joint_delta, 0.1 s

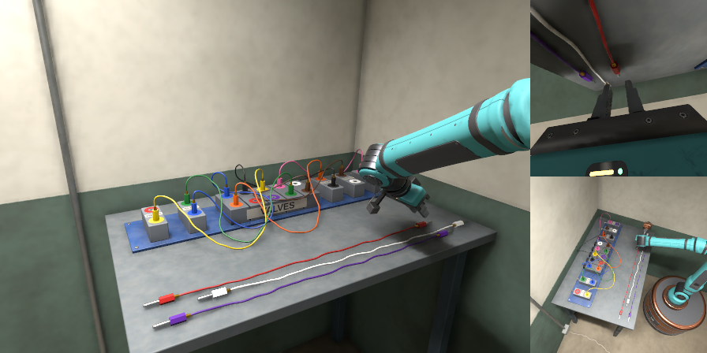R joints 14 -3 120 -53 64 104, 558 -289 55, -4 -73 -68, 100 -5 0, 24. Base. Camera 8 513 452, 82 -47 -32, -50 -87 0

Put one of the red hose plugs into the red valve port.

R506507511492486512500 B500500500
